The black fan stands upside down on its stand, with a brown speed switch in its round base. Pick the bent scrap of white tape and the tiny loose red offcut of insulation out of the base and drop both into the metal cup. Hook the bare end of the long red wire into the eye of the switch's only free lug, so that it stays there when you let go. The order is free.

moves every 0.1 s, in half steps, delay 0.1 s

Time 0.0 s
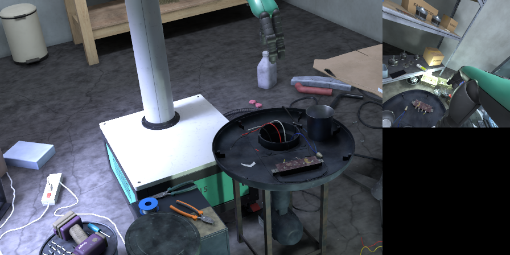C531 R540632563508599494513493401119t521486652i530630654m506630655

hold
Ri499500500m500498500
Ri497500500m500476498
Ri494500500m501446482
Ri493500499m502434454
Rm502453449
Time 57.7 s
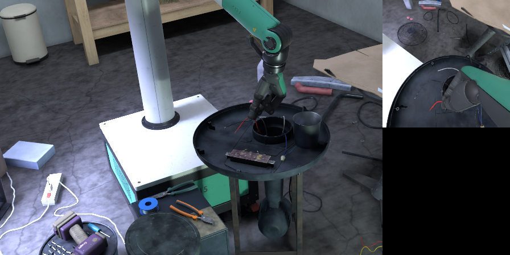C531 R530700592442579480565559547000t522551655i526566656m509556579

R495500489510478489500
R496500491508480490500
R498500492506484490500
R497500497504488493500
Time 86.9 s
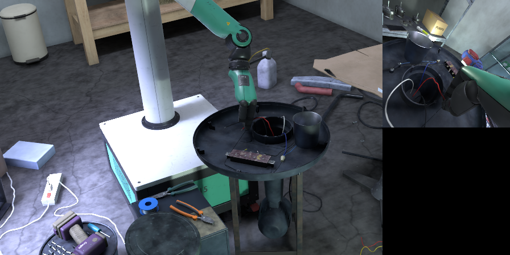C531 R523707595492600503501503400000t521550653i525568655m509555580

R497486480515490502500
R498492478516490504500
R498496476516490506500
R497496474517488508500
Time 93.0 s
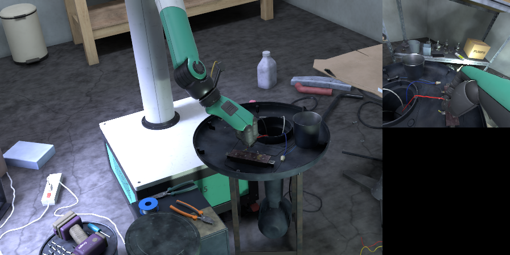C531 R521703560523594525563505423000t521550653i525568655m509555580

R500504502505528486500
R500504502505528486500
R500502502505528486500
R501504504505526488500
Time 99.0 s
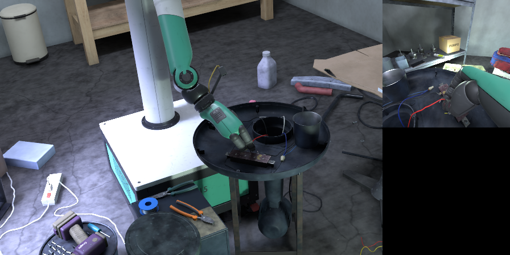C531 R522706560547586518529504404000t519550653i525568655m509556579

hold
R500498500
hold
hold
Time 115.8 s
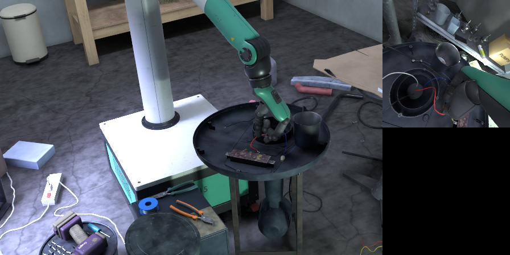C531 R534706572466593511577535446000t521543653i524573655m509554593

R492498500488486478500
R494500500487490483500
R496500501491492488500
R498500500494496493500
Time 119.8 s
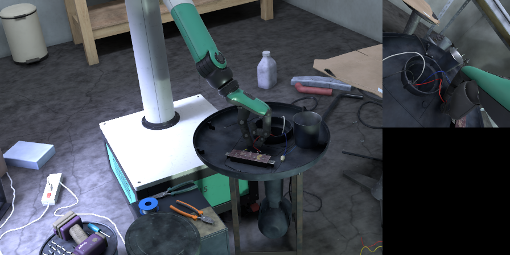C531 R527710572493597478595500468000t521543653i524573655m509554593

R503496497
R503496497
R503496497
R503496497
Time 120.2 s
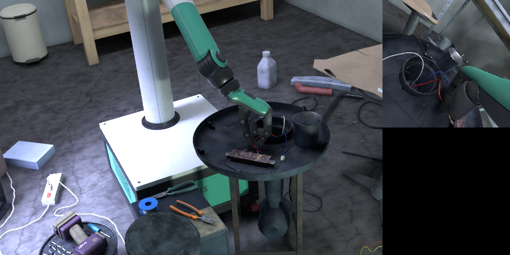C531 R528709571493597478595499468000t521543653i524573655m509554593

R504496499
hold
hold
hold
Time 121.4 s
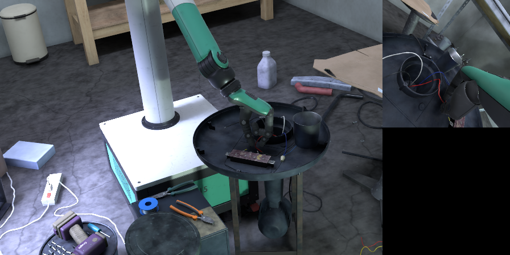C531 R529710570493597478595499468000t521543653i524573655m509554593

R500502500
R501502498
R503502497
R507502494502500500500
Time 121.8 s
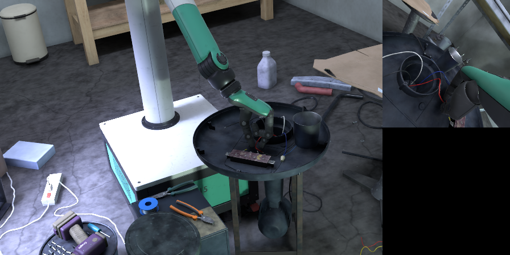C531 R529710570493597478595499468000t521543653i524573655m509554593

R508500492
R508498490
R509500494
R509498494
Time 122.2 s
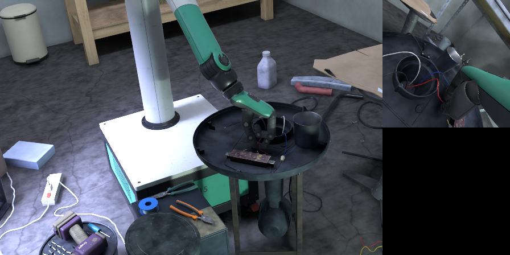C531 R531710568493598479595500468000t521543653i524573655m509554593

R508498492
R506498492500498500500
R505498497
hold
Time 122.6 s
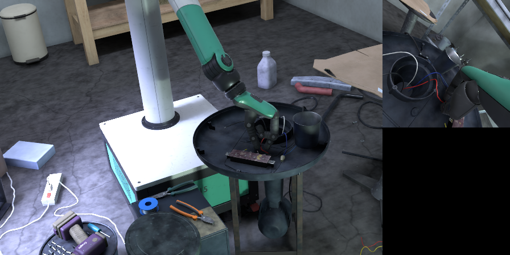C531 R532710567494598479595500469000t521543653i524573655m509554593

hold
hold
R498498500
hold
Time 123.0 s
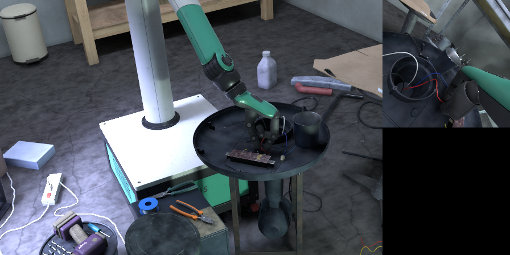C531 R532710567494598479595500469000t521543653i524573655m509554593

R497496503
R496494501
R496488501500500498500
R498482500
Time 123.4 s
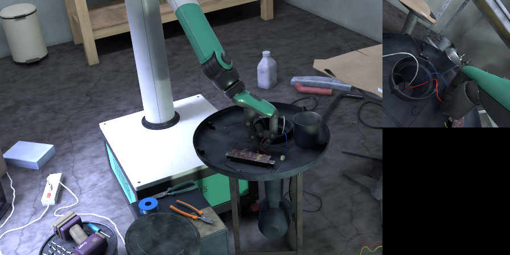C531 R532708567494598479595499469000t521543653i524573655m509554593

R499480502502504500500
R500478500504508501500
R500484498508514500500
R499492494512520497500
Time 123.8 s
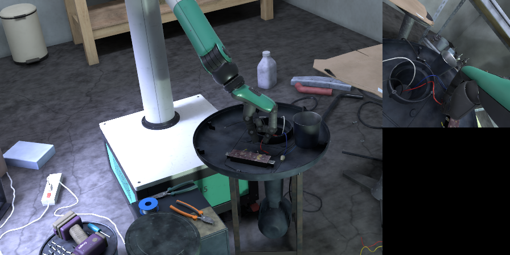C531 R531704567493598483593500463000t521543653i524573655m509554593

R500496494512524497500
R501498496512526499500
R501498496512526497500
R500498494510526498500
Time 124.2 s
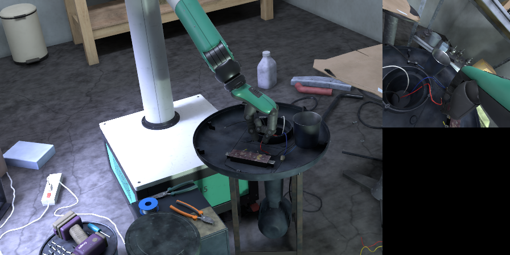C531 R531704567493600494584502446000t521543653i524573655m509554593

R499498494510526498500
R499498496510526498500
R499498496508526498500
R499498496507526496500
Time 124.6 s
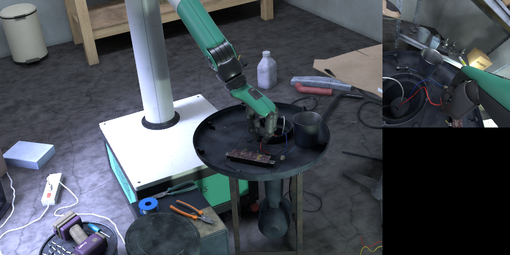C531 R531703566494600502572506431000t521543653i524573655m509554593

R499498496507526496500
R499500496505526497500
R499500496505526495500
R497500497505526495500
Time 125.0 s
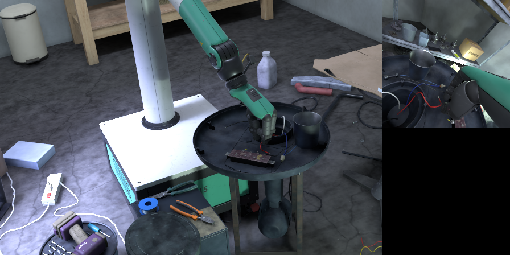C531 R531703565499600508557507418000t521543653i524573655m509554593

R497502497505526495500
R500502498505528495500
R500500498503528495500
R497500497503526495500
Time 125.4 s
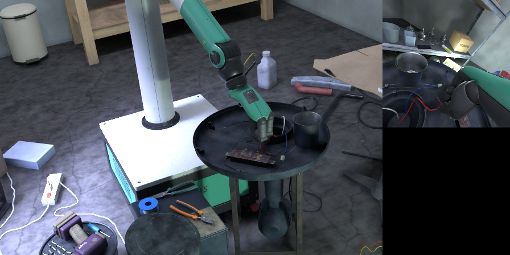C531 R531704565505599511539508408000t521543653i524573655m509554593

R498502499502526493500
R498502499500526492500
R498502499500524492500
R498502499502524491500
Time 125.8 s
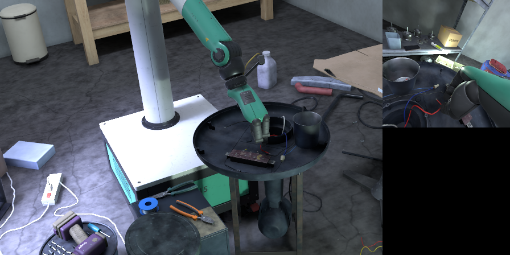C531 R531704564513599510521507403000t521543653i524573655m509554593

R498502499502526491500
R496504499500524492500
R496504499499524490500
R498504499499524490500
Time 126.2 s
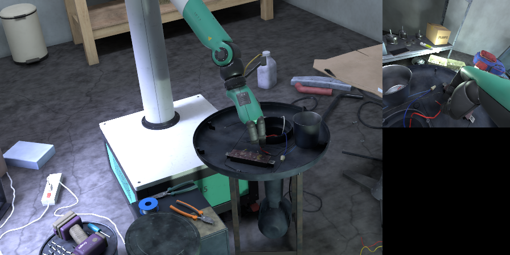C531 R530705564522597508503507400000t521543653i524573655m509554593

R498504500499522490500
R498504500499522490500
R498504499499522490500
R498502499499518490500
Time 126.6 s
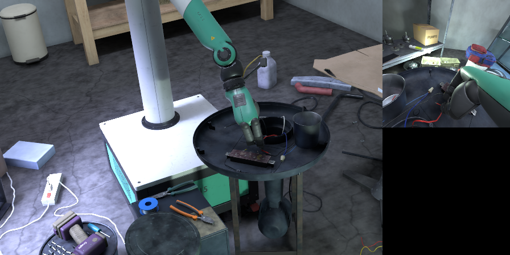C531 R530706564530595503486507401000t521543653i524573655m509554593

R498502500500514492500
R500502500500510494500
hold
hold
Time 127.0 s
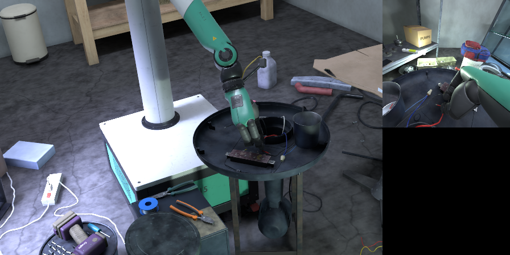C531 R530706563535594501480508402000t521543653i524573655m509554593

hold
R502502501498500500500
R504504501
R504504501498500500500
R504504501498500500500
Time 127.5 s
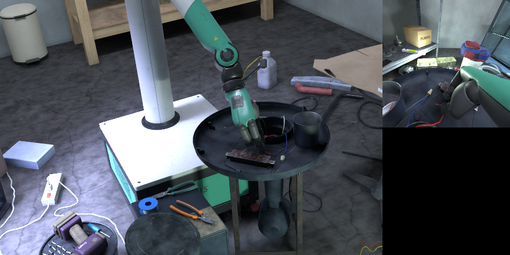C531 R531707564535594499479507402000t521543653i524573655m509554593

R504504501498500500500
R504504501498500500500
R504504501498500500500
R504504501498500500500
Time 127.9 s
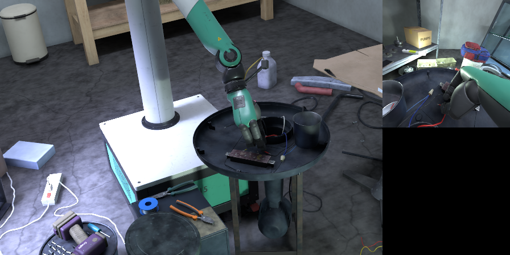C531 R532708564534594498479505402000t521543653i524573655m509554593

R504504499498500500500
R502504500
R502504501
R502504501
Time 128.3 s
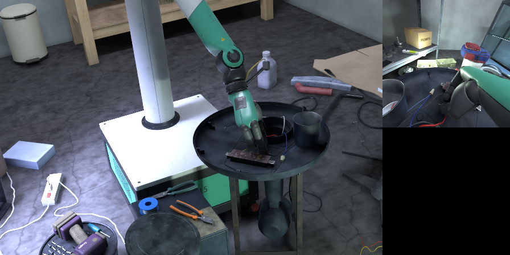C531 R533709564534594497479504402000t521543653i524573655m509554593

R502502500
R500502500498500500500
R500504500
hold
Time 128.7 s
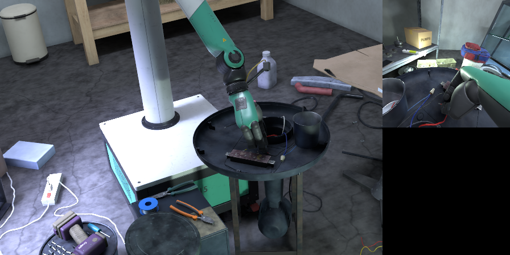C531 R533709564534594496479503402000t521543653i524573655m509554593

R500504500
hold
R500502500
R500504500
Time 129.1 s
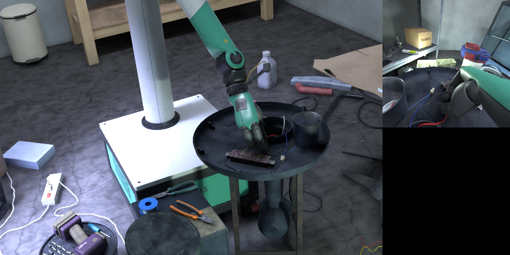C531 R533710564534594496479503402000t521543653i524573655m509554593

R500504500
R500502500
R498504500
R500504500
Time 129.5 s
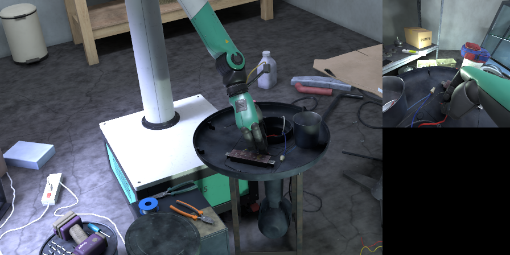C531 R533711564534594496479503402000t521543653i524573655m509554593

R502504500
hold
hold
R498502500
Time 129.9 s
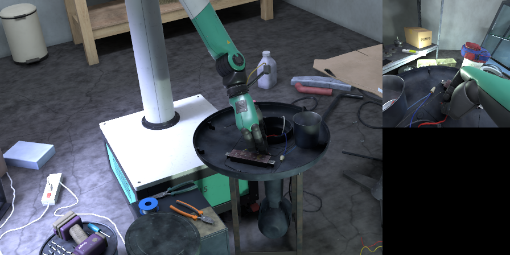C531 R533711564534594496479503402000t521543653i524573655m509554593

hold
hold
R500502500
hold
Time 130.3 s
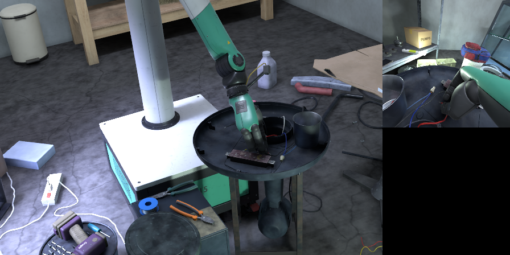C531 R533712564534594496479503402000t521543653i524573655m509554593

hold
hold
R500502500i500502500
hold
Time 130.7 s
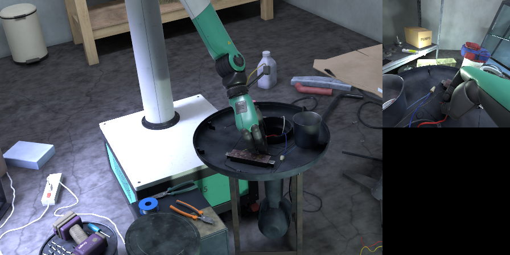C531 R533712564534594496479503402000t521543653i524572655m509554593

Ri499502500
hold
Ri499503501
R500502500
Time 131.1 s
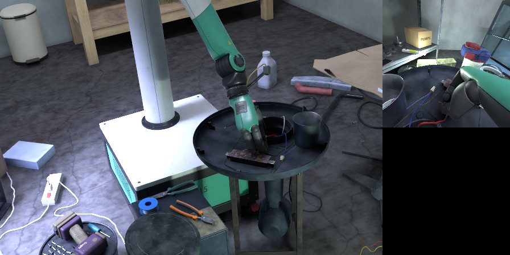C531 R533712564534594496479503402000t521543653i524572654m509554593

hold
R500502500i499504501
hold
R500502500
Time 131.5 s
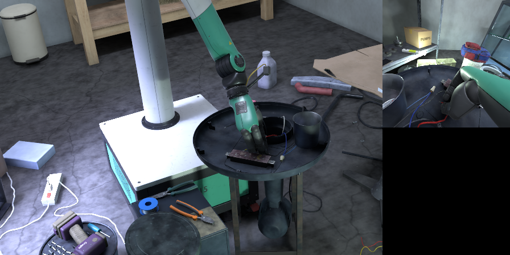C531 R533712564534594496479503402000t521543653i524572655m509554593

Ri499505501
R500502500502500500500
hold
Ri499505501
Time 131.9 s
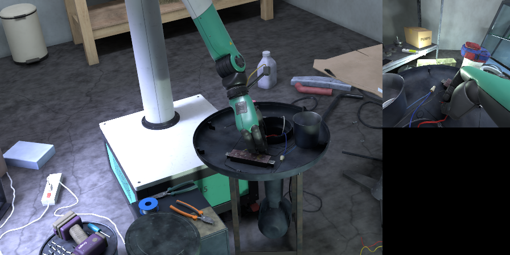C531 R533713564534594496479503402000t521543653i524572655m509554593

Ri499506501
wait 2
R502500500
R504500499i499507502
R506502499
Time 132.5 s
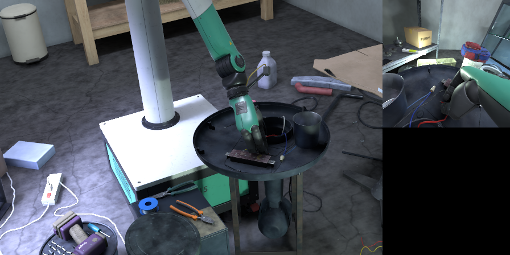C531 R533713564534594496479503402000t521543653i524573655m509554593

R508502498
hold
hold
hold
